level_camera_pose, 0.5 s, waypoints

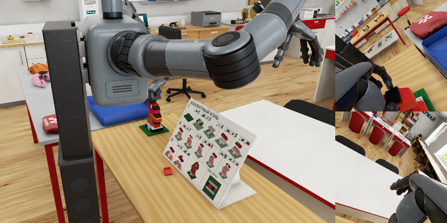R 382 226 886, 1 100 0, 95 -1 30, 96, tips 17 -13 122, 29 106 123, 6 107 125, -18 107 121. L -79 599 1481, 0 100 0, 78 0 63, 14, tips 17 -25 107, 26 -67 109, 6 -44 66, -13 -41 59. Base. Camera 760, 0 40 91, 100 0 0
R595557472501600500595499530096t500500500i500500500m500500500r500500500 L480650620500600500578500563014t500500500i500500500m500500500r500500500 B500500500

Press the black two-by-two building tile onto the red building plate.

R596557472501600500595499530096 L480652621500600500578500563000t500499499i500505499
